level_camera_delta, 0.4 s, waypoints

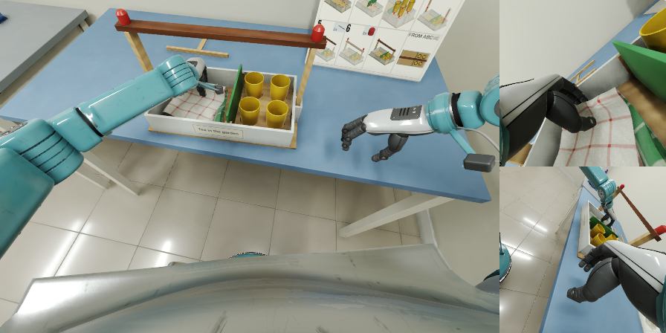R 255 376 243, 0 100 0, -86 0 51, 51, tips 15 14 125, 21 79 126, 4 79 125. L -151 440 531, -1 96 30, 5 30 -95, 32, tips 15 -23 124, 21 -70 125, 5 -70 126. Base. Camera 489, 0 88 47, 100 0 0

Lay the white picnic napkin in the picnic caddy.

R500500500500500500499t500500500i500500500m500500500 L499471488511509500501t500499500i500500500m500500500
